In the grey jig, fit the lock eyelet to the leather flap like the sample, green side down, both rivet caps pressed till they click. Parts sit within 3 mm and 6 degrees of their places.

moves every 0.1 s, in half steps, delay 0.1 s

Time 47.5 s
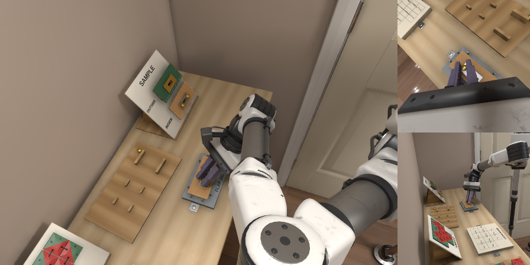C554 R491670331443575467450500587013e516594267

R501508502
hold
R500504500
hold
hold
hold
R500500500500500500500
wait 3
R500500500500500500512
hold
hold
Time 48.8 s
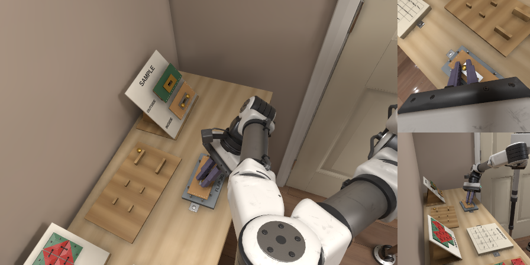C554 R491672331443575467450500587013e516595267

hold
hold
hold
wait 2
R500498500502500499500
R498490501502502499500
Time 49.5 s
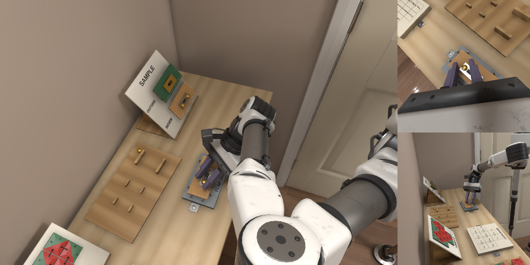C554 R491672331443575467450500587025e516595267

R493484504499506498500
R483480511499512498500
R472482520502520499500
R461486525502528499500
R454490529501534497500
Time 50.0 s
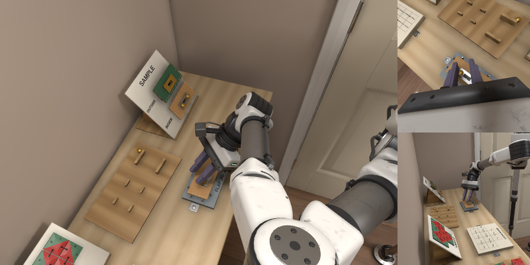C554 R486667334440576474460500592025e518592265

R448496535501536497500
R447498536501538497500
R447498536501538497500
R448498535501538497500
R447500536501540497500
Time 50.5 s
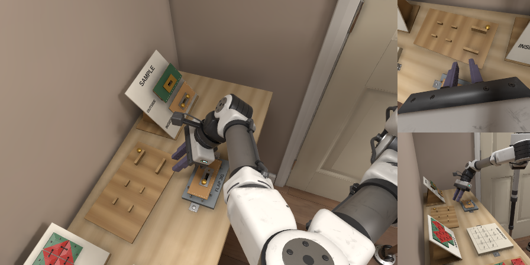C554 R472666344437578495493500600025e521592262

R447500536501540497500
R448500535500538496500
R448500535500538496500e496500505
R447502536501538497500
R447502536499538498500
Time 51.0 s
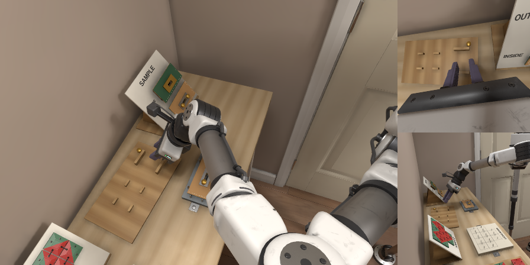C554 R458666354443580518529500596025e520594261

R448502535499538498500
R452504533499536498500
R460510526499530498500
R470516521499524498500
R482516512499514498500
